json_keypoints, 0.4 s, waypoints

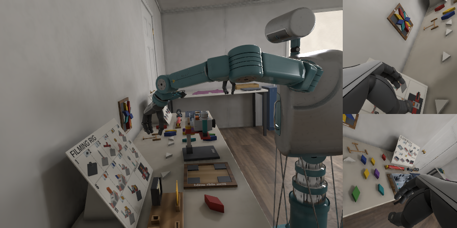R 408 -278 285, 0 0 -100, 82 -57 0, 31, tips 15 24 124, 24 69 126, 7 70 125. L 616 377 211, 0 1 -100, -96 30 0, 40, tips 15 -19 124, 24 -74 125, 6 -74 125. Base. Camera 193 1166 454, 39 -90 -19, -92 -38 -8
{"right": {"points": [407.0, -278.6, 405.4, 386.6, -263.7, 285.4, 428.5, -292.6, 285.4], "thumb": [15.1, 23.8, 124.1], "index": [23.8, 69.3, 125.7], "middle": [6.6, 70.1, 125.4]}, "left": {"points": [615.9, 376.0, 331.0, 587.6, 386.2, 211.0, 645.0, 368.4, 211.0], "thumb": [15.2, -19.3, 124.0], "index": [23.9, -74.2, 125.3], "middle": [6.1, -74.4, 125.1]}, "base": [0.0, 0.0, 0.000]}

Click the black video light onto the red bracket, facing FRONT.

{"right": {"points": [407.3, -278.5, 405.7, 386.7, -263.5, 285.6, 428.8, -292.6, 285.7], "thumb": [14.4, 23.8, 124.1], "index": [23.8, 69.3, 125.6], "middle": [6.6, 70.2, 125.4]}, "left": {"points": [557.8, 518.9, 278.6, 527.8, 513.7, 158.6, 587.1, 525.1, 158.5], "thumb": [15.3, -19.1, 124.0], "index": [24.4, -74.6, 125.3], "middle": [6.1, -74.7, 125.8]}, "base": [0.2, 0.0, 0.000]}
